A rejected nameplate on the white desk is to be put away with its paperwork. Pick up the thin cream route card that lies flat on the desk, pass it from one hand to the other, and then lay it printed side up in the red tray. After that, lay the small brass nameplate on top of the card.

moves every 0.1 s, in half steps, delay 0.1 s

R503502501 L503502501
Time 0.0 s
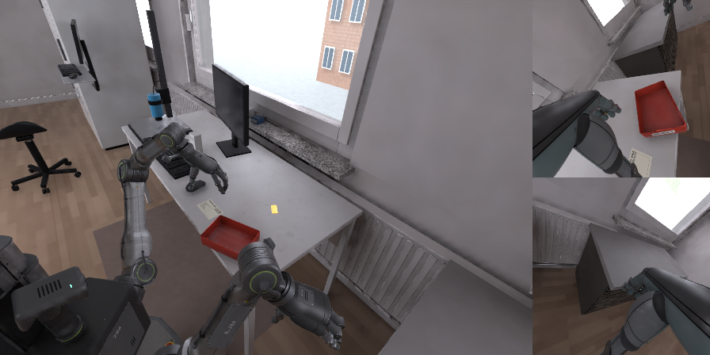C535 R528654325500600500599500489114t518487647i525624648m505625649r485625645l467623622e455663298 L445654453500600500401500511114t518513647i525376648m505376649r485375645l467377622e360655479

R503500501
R503496501e501494497 L501496502e496492497
R504488503e501486497 L502488504e497484499
R502480504e502478499 L502480504e497476499
R502472504e504472498 L503474501e497468499
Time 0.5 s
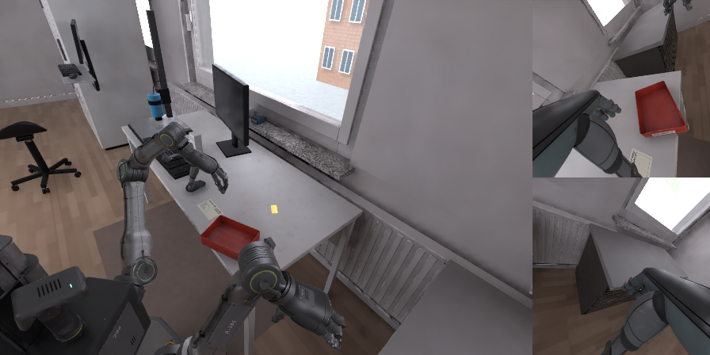C535 R528653325500600500599500489114t518487647i525624648m505625649r485625645l467623622e455662298 L445652453500600500401500511114t518513647i525376648m505376649r485375645l467377622e360654479

R503466501e503464496 L503466501e497462499
R503458501e501456497 L501458502e496454497
R503450501e496446500 L501452502e496446493
R504444503e488434502 L501446502e495440487
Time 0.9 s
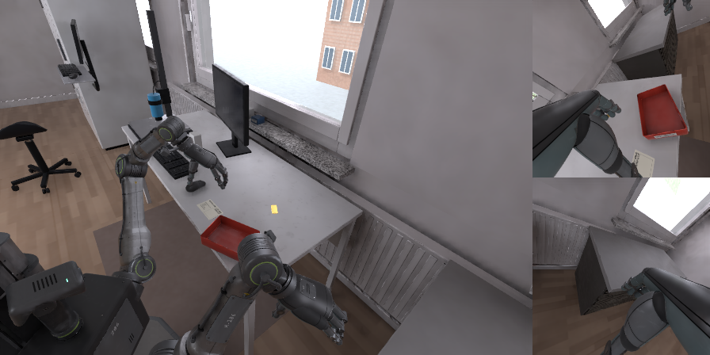C535 R528646325500600500599500489114t518487647i525624648m505625649r485625645l467623622e455655298 L445646453501600500401501511114t518513647i525376648m505376649r485375645l467377622e360647479

R504444503e489436501 L504446503e496442488
R504448503e496444500 L504448503e496444493
R504452503e501450497 L504452503e498446496
R504452503e501452497 L503454501e496448497
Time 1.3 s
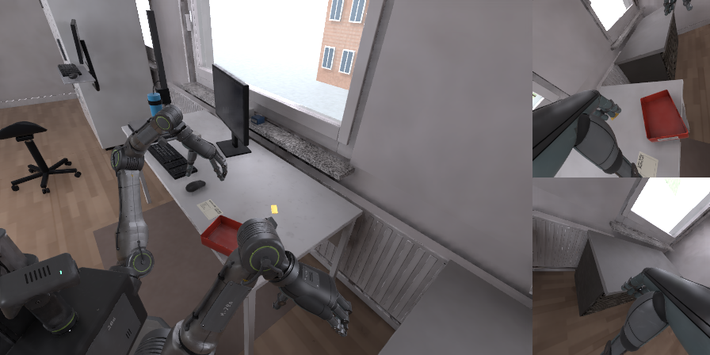C535 R528636325500600500599500489114t518487647i525624648m505625649r485625645l467623622e452643298 L445636453501600500401501511114t518513647i525376648m505376649r485375645l467377622e360637478

R502452504e501452497 L501454502e496450497
R501454502e504456495 L501456502e497452499
R504454503e503454496 L501456502e497450499
R504456503e505458497 L503456501e498452501
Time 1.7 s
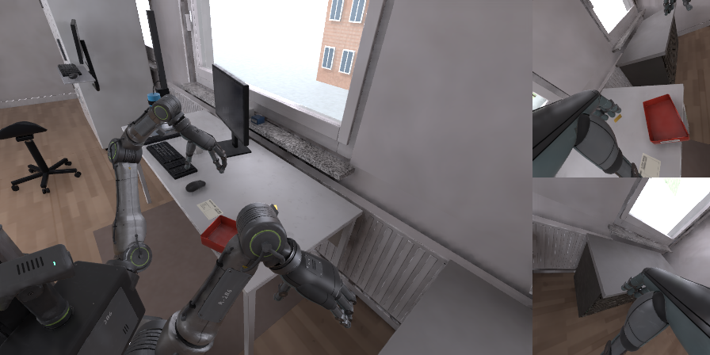C535 R528626325500600500599500489114t518487647i525624648m505625649r485625645l467623622e452633298 L445626453501600500401501511114t518513647i525376648m505376649r485375645l467377622e360626478

R504452503e503452496 L503454501e499448498
R504450503e501450497 L504452503e498446496
R504452503e501450497 L504452503e498448496
R503454501e503454496 L502454504e497450499
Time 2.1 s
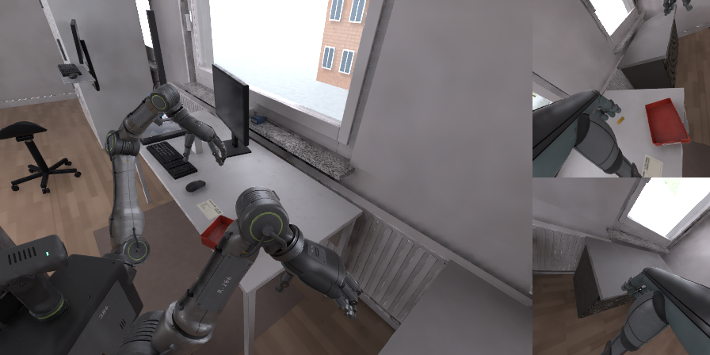C535 R528617325500600500599500489114t518487647i525624648m505625649r485625645l467623622e452623298 L445617453500600500401500511114t518513647i525376648m505376649r485375645l467377622e360617478

R504456503e503456496 L501456502e497452499
R504454503e503454496 L503456501e497452499
R504454503e504454495 L503456501e497450499
R504450503e501450497 L504452503e498446496
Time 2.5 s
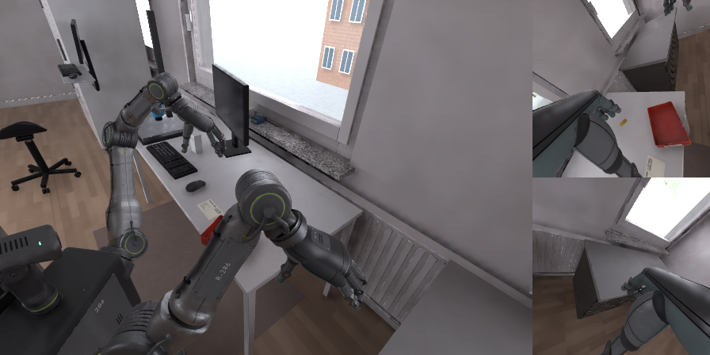C535 R528610325500600500599500489114t518487647i525624648m505625649r485625645l467623622e452617298 L445609453501600500401501511114t518513647i525376648m505376649r485375645l467377622e360610478

R504452503e503452496 L502452504e498448496
R504452503e501452497 L502452504e496448497
R503454501e504456495 L501454502e497450499
R504454503e504456495 L504456503e497450499
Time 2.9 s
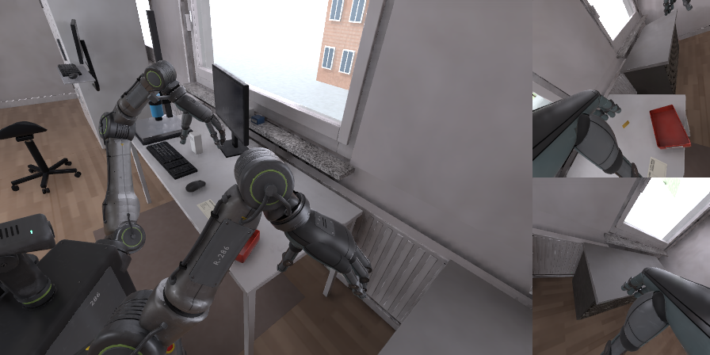C535 R528599325500600500599500489114t518487647i525624648m505625649r485625645l467623622e452606298 L445599453500600500401500511114t518513647i525376648m505376649r485375645l467377622e360599478

R504452503e501450497 L504454503e498448496
R504452503e499450498 L504454503e498448496
R504454503e501454497 L503454501e496450497
R504456503e506458494 L503456501e497452499
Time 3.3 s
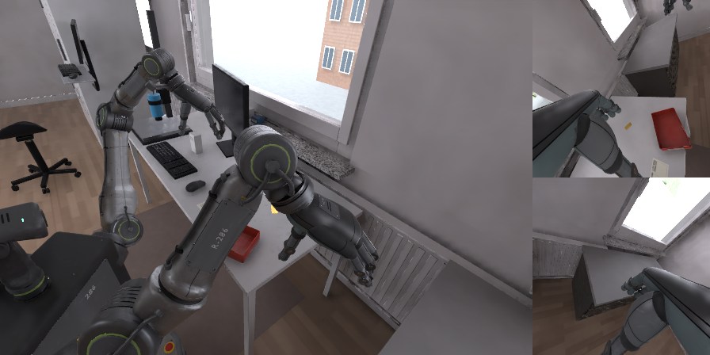C535 R528591325500600500599500489114t518487647i525624648m505625649r485625645l467623622e452597298 L445590453500600500401500511114t518513647i525376648m505376649r485375645l467377622e360590478

R504454503e504454495 L503454501e497450499
R504452503e503452496 L504454503e496448497
R504450503e499448498 L502452504e498448496
R504450503e501450497 L502452504e496448497
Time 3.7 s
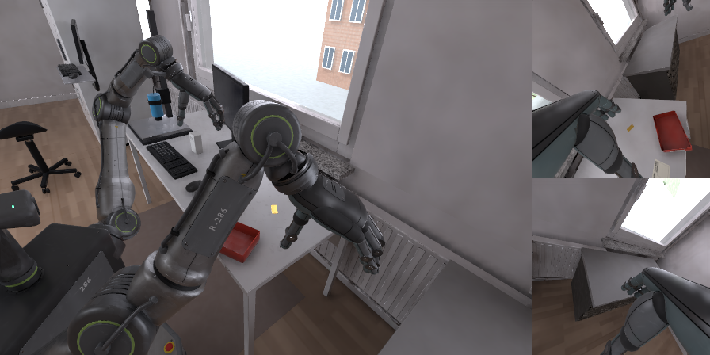C535 R528582325500600500599500489114t518487647i525624648m505625649r485625645l467623622e452588298 L445581452501600500401501511114t518513647i525376648m505376649r485375645l467377622e360581478

R504452503e504454495 L502454504e497450499
R504452503e503454496 L504454503e496448497
R504456503e504456495 L503456501e497450499
R504454503e503456496 L503456501e496450497
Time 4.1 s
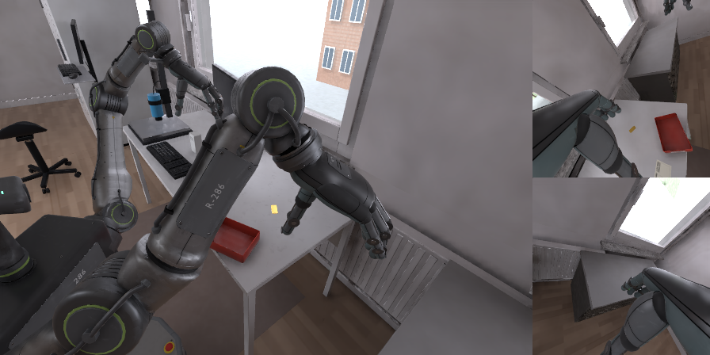C535 R528574325500600500599500489114t518487647i525624648m505625649r485625645l467623622e452581298 L445574453500600500401501511114t518513647i525376648m505376649r485375645l467377622e360575478

R504454503e503454496 L503454501e496450497
R504452503e503452496 L504454503e496450497
R504454503e503454496 L504454503e496448497
R504454503e503454496 L502456504e497450499
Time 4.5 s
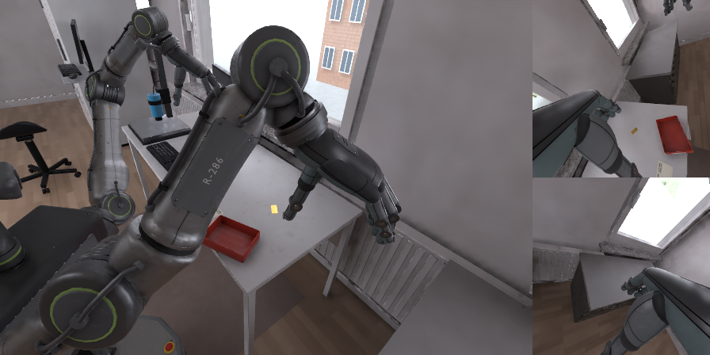C535 R528565325500600500599500489114t518487647i525624648m505625649r485625645l467623622e453573298 L445565452501600500401501511114t518513647i525376648m505376649r485375645l467377622e360566478

R504458503e507460496 L502458504e498454501
R504462503e514470492 L504464503e499460507
R504470503e519480492 L504472503e500466509
R506480503e512484493 L504480503e498474505
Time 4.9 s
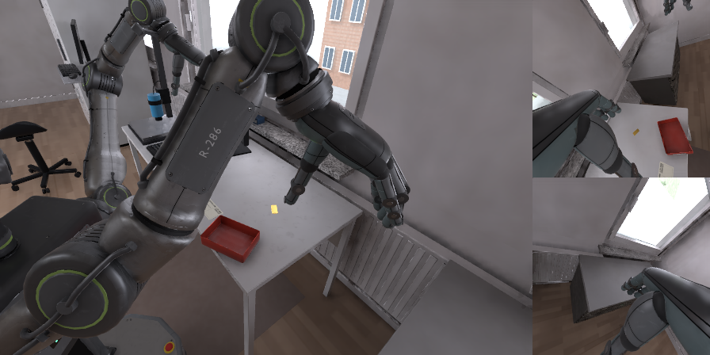C535 R528557325500600500599500489114t518487647i525624648m505625649r485625645l467623622e453565298 L445557453501600500401501511114t518513647i525376648m505376649r485375645l467377622e360558478

R505488502e504488495 L504488503e497482499
Re501492497 Le495490496
hold
R504500503
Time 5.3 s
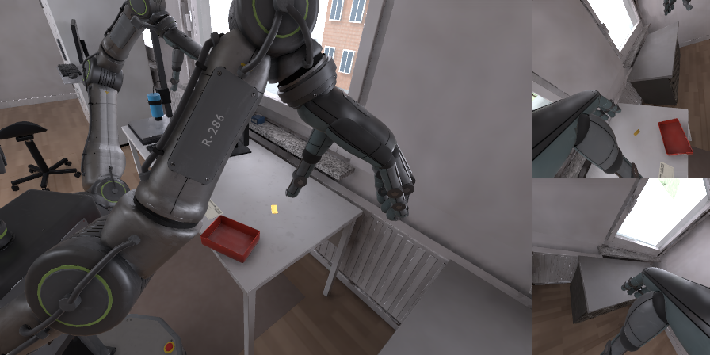C535 R528554325500600500599500489114t518487647i525624648m505625649r485625645l467623622e455563298 L445554452500600500401500511114t518513647i525376648m505376649r485375645l467377622e360555480

L504500503
hold
hold
hold
R504494503e503494496 L502496504e497492499
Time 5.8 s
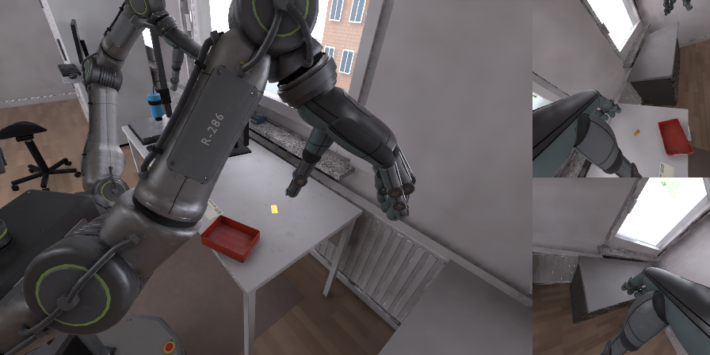C535 R528554325500600500599500489114t518487647i525624648m505625649r485625645l467623622e455563298 L445554452500600500401500511114t518513647i525376648m505376649r485375645l467377622e360555479

R504484503e503484496 L502484504e497480499
R502468504e503470496 L502470504e497466499
R502456504e501456497 L503458501e495452496
R504446503e493440499 L503448501e494442489
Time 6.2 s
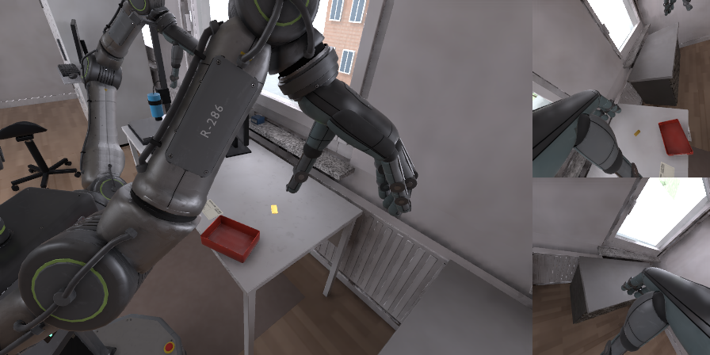C535 R528551325500600500599500489114t518487647i525624648m505625649r485625645l467623622e454560298 L445551453500600500401501511114t518513647i525376648m505376649r485375645l467377622e360552479

R504442503e489434501 L504442503e492438486
R504444503e489434501 L504444503e493440488
R505450504e499448498 L504452503e497446495
R506454503e504456495 L504456503e497450499
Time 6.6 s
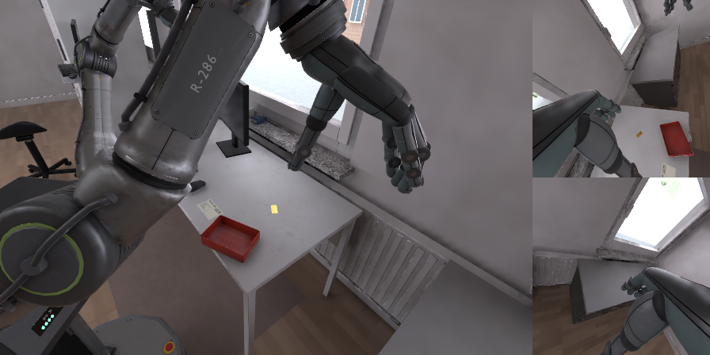C535 R528541325500600500599500489114t518487647i525624648m505625649r485625645l467623622e452548298 L445540452501600500401501511114t518513647i525376648m505376649r485375645l467377622e360542478

R506454503e504456495 L504454503e497450499
R505452502e501452497 L504452503e495448496
R504452503e503454496 L502454504e496450497
R504452503e503454496 L502454504e496450497
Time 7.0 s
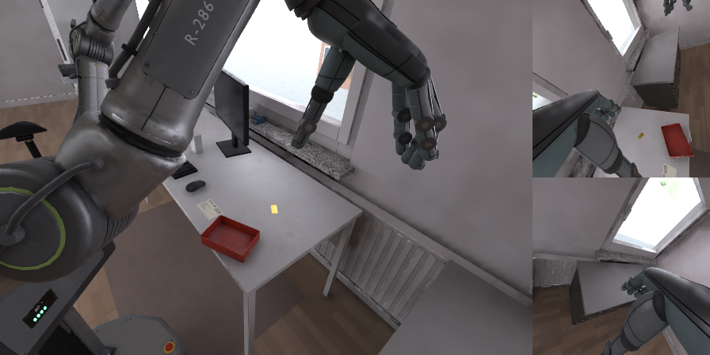C535 R528532325500600500599500489114t518487647i525624648m505625649r485625645l467623622e452539298 L445531452500600500401501511114t518513647i525376648m505376649r485375645l467377622e360533478

R505452504e503452496 L504454503e496450497
R505452504e503452496 L504454503e496448497
R504454503e504456495 L504454503e497450499
R504452503e503454496 L504454503e496450497
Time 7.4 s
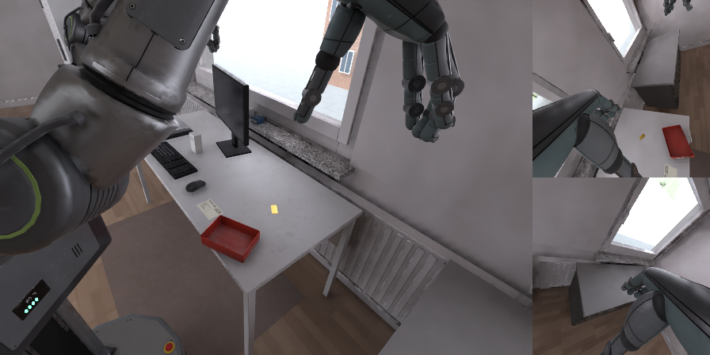C535 R528523325500600500599500489114t518487647i525624648m505625649r485625645l467623622e452530298 L445523453501600500401501511114t518513647i525376648m505376649r485375645l467377622e360524478

R504454503e503454496 L504454503e496450497
R505454504e503454496 L504456503e496450497
R505456504e504458495 L504456503e497452499
R505460504e511464494 L504460503e497456504
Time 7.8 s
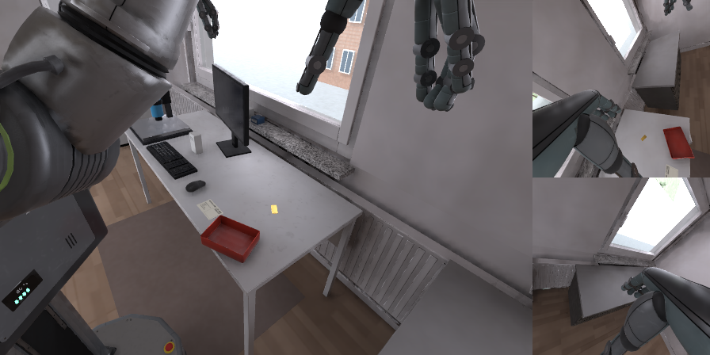C535 R528514325500600500599500489114t518487647i525624648m505625649r485625645l467623622e452522298 L445514452501600500401501511114t518513647i525376648m505376649r485375645l467377622e360515478

R505468502e520478491 L504468503e501464511
R505480502e518490491 L504482503e500476509
hold
hold
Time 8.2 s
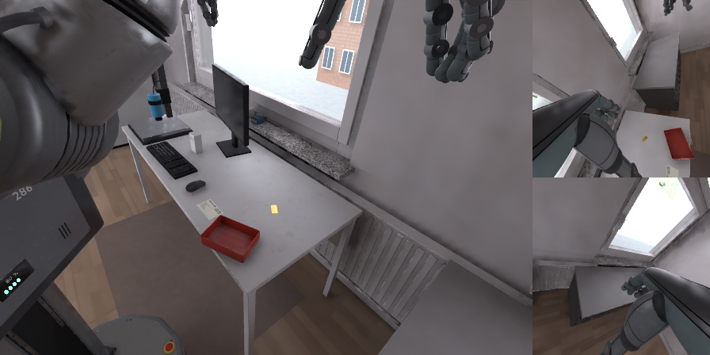C535 R528508325500600500599500489114t518487647i525624648m505625649r485625645l467623622e455517298 L445507452501600500401501511114t518513647i525376648m505376649r485375645l467377622e360509479

hold
hold
hold
hold
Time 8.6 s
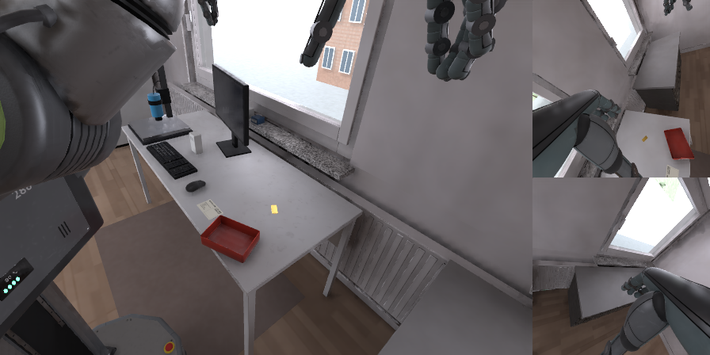C535 R528508325500600500599500489114t518487647i525624648m505625649r485625645l467623622e455516298 L445507452500600500401500511114t518513647i525376648m505376649r485375645l467377622e360508480

hold
L507506505
L514510509499498503500
L524520512
L536528517497496504500
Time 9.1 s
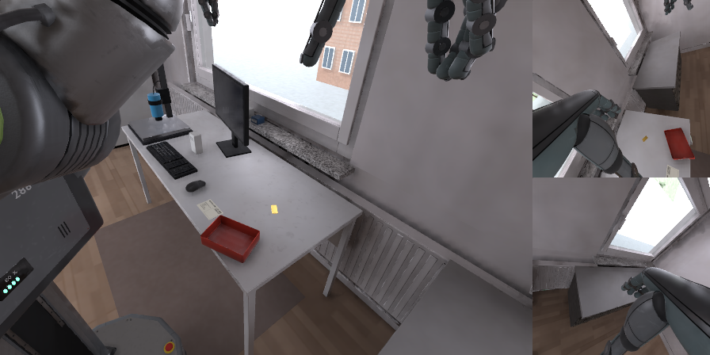C535 R528507325500600500599500489114t518487647i525624648m505625649r485625645l467623622e455516298 L446508453500600500401500511114t518513647i525376648m505376649r485375645l467377622e362509480

L545538521498494505500
L554548525498492505500
L561558526499492507500
L568568530499492507500
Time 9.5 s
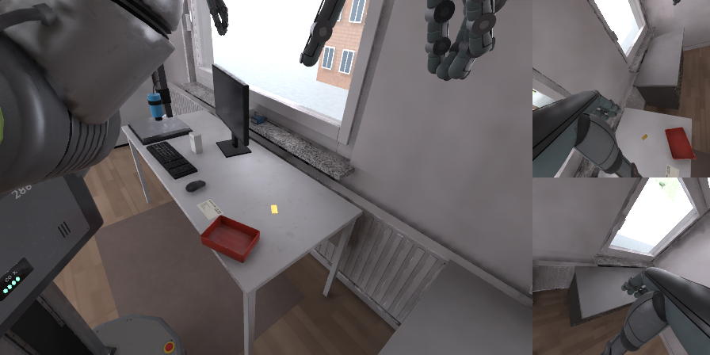C535 R528507325500600500599500489114t518487647i525624648m505625649r485625645l467623622e455516298 L453514456497600499400497508114t518513647i525376648m505376649r485375645l467377622e366510483

L574580533498490508500
L578590536498488508500
L581602536498488508500
L581610536498488508500
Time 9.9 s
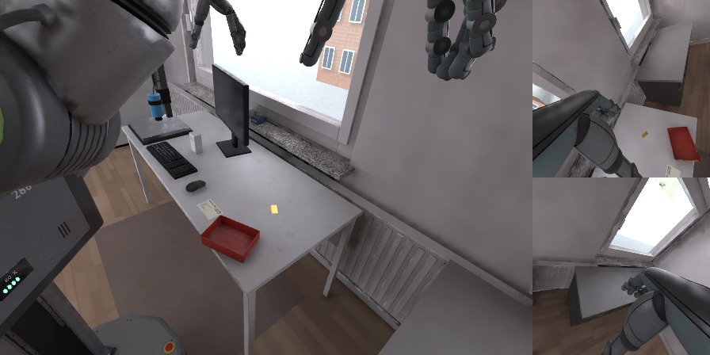C535 R528507325500600500599500489114t518487647i525624648m505625649r485625645l467623622e455516298 L465527461492600497400492502114t518513647i525376648m505376649r485375645l467377622e376515488

L580622535497488506500
L577630534497488506500
L574640533497488506500
L569648531498488508500
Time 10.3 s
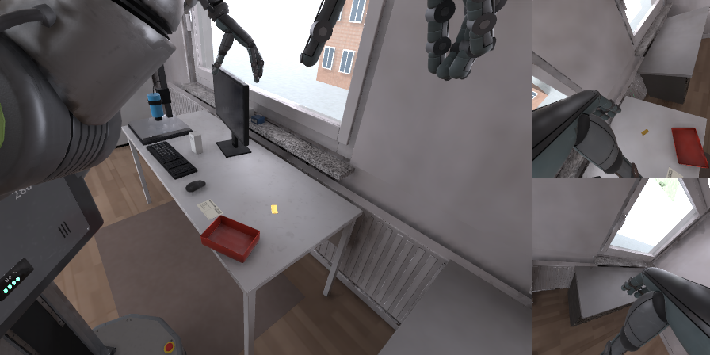C535 R528507325500600500599500489114t518487647i525624648m505625649r485625645l467623622e455516298 L478548467487599494401486494114t518513647i525376648m505375649r485375645l467377622e387526495

L562654528497488506500e548582535
L555658523498488505500e544594531
L549660519496486505500e540608533
L540662515496486505500e529602525
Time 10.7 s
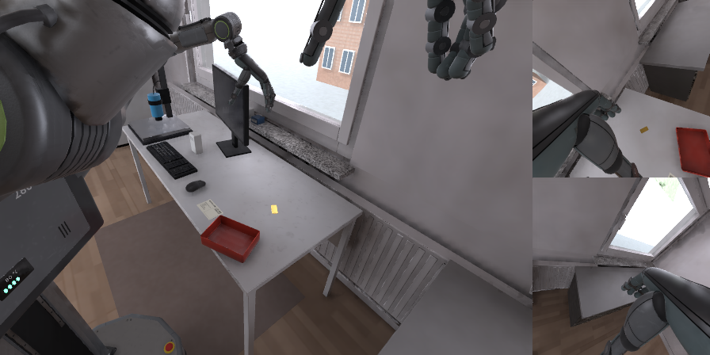C535 R528507325500600500599500489114t518487647i525624648m505625649r485625645l467623622e455516298 L489575472482598490403481487114t518513647i525376648m505375649r485375645l467377622e396541501

L532662513495488503500
L522658507495488503500
L514654504495488503500
L505648502495488503500
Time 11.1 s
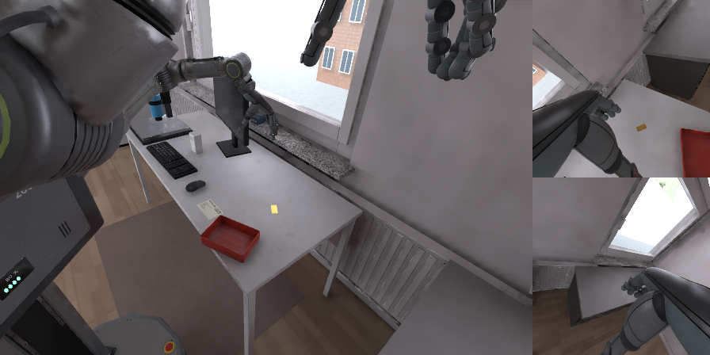C535 R528507325500600500599500489114t518487647i525624648m505625649r485625645l467623622e455516298 L495604474480597485405478480114t518513647i525376648m505375649r485375645l467377622e401561506

L499642498494488501500
L494634497494488501500
L487624493493490499500
L485612492493490499500
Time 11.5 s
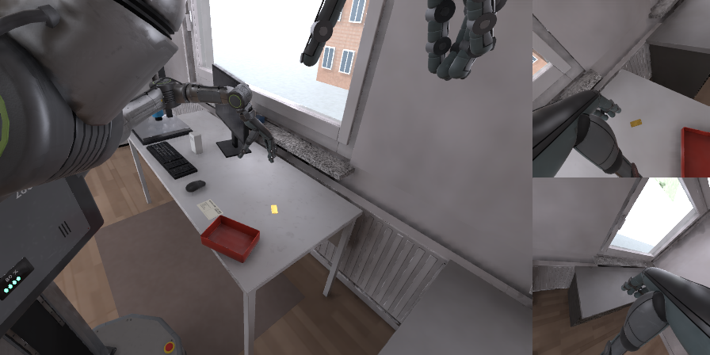C535 R528507325500600500599500489114t518487647i525624648m505625649r485625645l467623622e455516297 L495629473480596479407475474114t518513647i525376648m505375649r485375645l467377622e401579507

L484602491495492498500
L484592491496492500500
L485580492496492500500
L485568492496492500500
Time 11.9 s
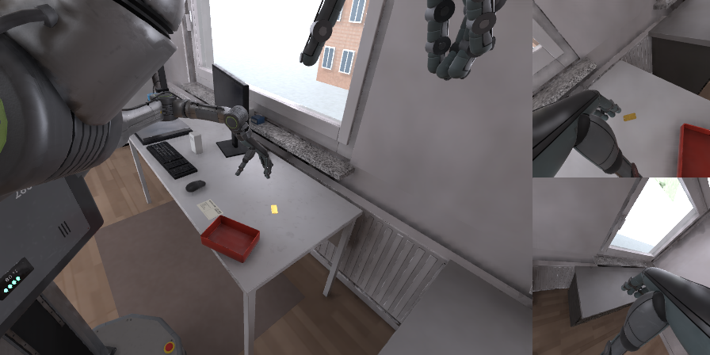C535 R528507325500600500599500489114t518487647i525624648m505625649r485625645l467623622e455516297 L492648471482595475408474470114t518513647i525376648m505375649r485375645l467377622e397592508

L487556493496494500500
L489546492496496500500
L493534495497496499500
L495524498
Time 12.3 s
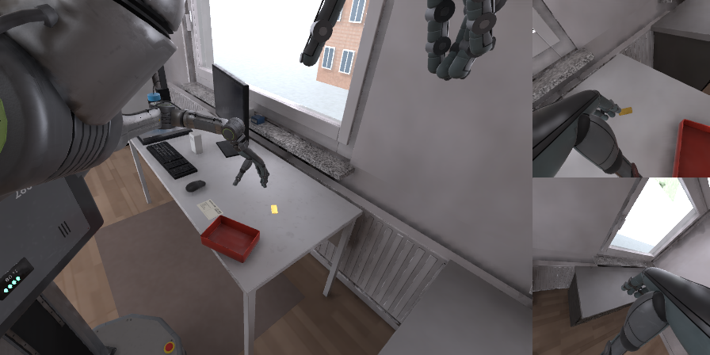C535 R528507325500600500599500489114t518487647i525624648m505625649r485625645l467623622e455516297 L489659469483594471409473467114t518513647i525376648m505375649r485375645l467377622e394600507

hold
L501506502
hold
hold
hold
